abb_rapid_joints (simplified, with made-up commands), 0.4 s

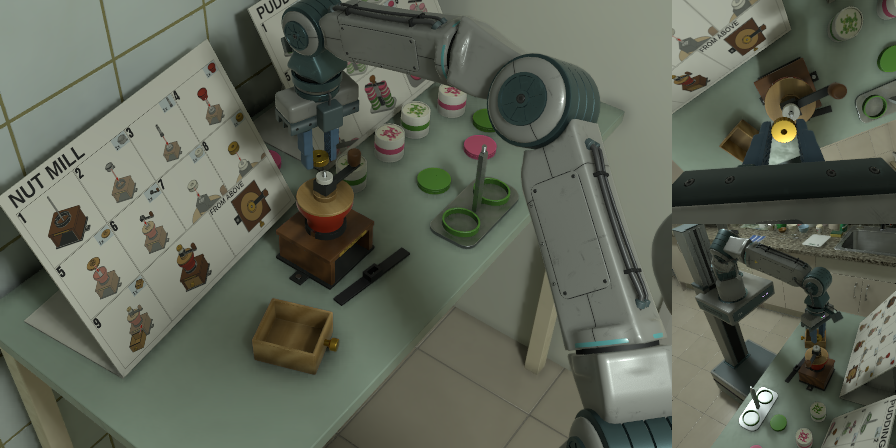R joints 33 52 45 64 -34 77 -161, 686 -123 219, 0 0 -100, -19 -98 0, 29. Torso joints 545. Camera -113 550 1095, 54 -47 -70, -67 -74 -1
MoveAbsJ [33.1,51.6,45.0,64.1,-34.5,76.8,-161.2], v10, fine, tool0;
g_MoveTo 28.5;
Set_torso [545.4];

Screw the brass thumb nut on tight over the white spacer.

MoveAbsJ [33.8,52.4,44.5,64.2,-34.9,75.7,-162.2], v50, fine, tool0;
g_MoveTo 0.0;
